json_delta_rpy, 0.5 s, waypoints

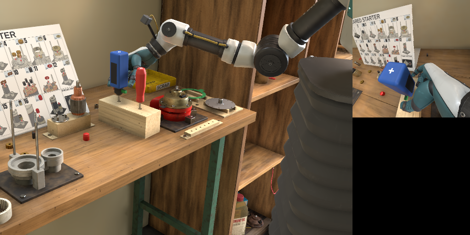R 628 -297 121, 25 68 -69, 81 -54 -24, 51, tips 15 1 124, 15 92 125, 6 43 74, -10 41 66, -22 40 59. Base. Camera 351 975 557, 7 -92 -38, -99 -11 7

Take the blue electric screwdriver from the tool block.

{"arm": {"position": {"x": -10.9, "y": -27.7, "z": 27.7}, "thumb": {"thumb_x": 0.1, "thumb_y": 0.1, "thumb_z": 0.0}, "index": {"index_x": 0.2, "index_y": 0.3, "index_z": -0.2}, "middle": {"middle_x": 0.0, "middle_y": 0.1, "middle_z": -0.1}, "ring": {"ring_x": 0.0, "ring_y": -0.3, "ring_z": -0.4}, "little": {"little_x": 0.6, "little_y": -0.5, "little_z": 0.5}}}
